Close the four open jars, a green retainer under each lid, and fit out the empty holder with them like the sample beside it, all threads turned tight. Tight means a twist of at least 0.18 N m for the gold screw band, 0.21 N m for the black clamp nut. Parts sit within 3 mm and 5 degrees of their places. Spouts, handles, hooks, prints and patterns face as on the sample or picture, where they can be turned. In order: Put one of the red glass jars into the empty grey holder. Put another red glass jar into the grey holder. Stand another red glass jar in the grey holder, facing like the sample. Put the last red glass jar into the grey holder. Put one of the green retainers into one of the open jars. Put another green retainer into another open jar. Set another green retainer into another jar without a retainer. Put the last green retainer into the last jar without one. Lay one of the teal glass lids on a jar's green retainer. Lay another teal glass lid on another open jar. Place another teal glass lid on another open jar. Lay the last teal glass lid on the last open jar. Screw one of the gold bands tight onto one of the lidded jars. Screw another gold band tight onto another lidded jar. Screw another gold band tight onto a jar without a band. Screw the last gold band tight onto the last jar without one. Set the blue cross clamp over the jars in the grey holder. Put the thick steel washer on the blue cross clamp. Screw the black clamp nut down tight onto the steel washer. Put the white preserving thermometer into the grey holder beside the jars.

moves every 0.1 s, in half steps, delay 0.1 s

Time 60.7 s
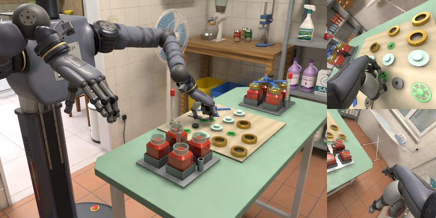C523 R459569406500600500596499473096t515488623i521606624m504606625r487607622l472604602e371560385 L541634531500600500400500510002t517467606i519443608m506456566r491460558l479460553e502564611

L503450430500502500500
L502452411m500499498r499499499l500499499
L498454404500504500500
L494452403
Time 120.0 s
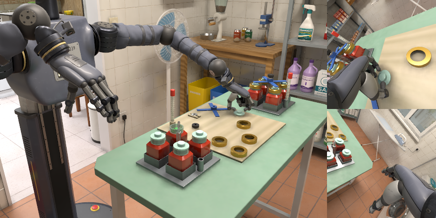C523 R459569406500600500596499473096t515488623i521606624m504606625r487607622l472604602e371560385 L582636555500600500400500506020t517477606i517429608m506456574r490460566l478461560e503561611

L500506500t501495500i501505500
L500504500
L500502500i500505500
Lt500499500i500505500
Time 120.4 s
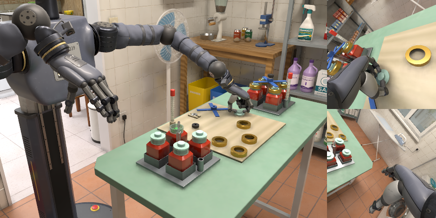C523 R459569406500600500596499473096t515488623i521606624m504606625r487607622l472604602e371560385 L582638555500600500400500506012t517473606i518434607m506456574r490460566l478461560e504560610

Li500505500
Lt500501500i500501500
Lt500498499i500502499m500500499r500500499l501500499
Lt500494498i501505498m500500497r500500497l501500497
Lt500493497i501506497
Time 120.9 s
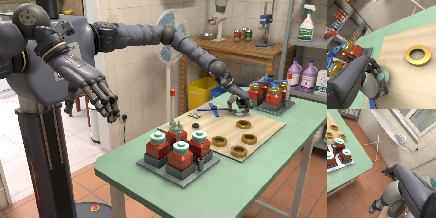C523 R459569406500600500596499473096t515488623i521606624m504606625r487607622l472604602e371560385 L582638555500600500400500506010t517472606i518437607m506457574r490460566l479461559e504560610

Lm500500497r500500497l501499497
L500498500t501493498i502508497m500500497r500500497l501499497
L500492500m500500497
L500476500t501493497m500500497r500500497l500500498
